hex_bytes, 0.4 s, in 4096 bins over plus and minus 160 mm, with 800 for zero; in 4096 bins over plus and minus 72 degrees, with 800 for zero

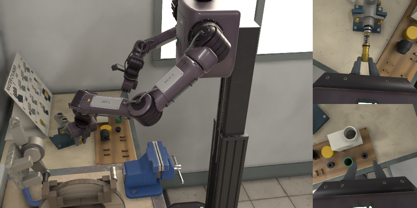R -149 975 1760, -33 94 2, 6 0 100, 45. L -298 990 1405, -19 94 28, 82 0 57, 21. Base. Camera 1880, 1 49 87, 100 -2 0

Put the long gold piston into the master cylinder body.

8038058058008008009649248048708007FC800FF5800800800
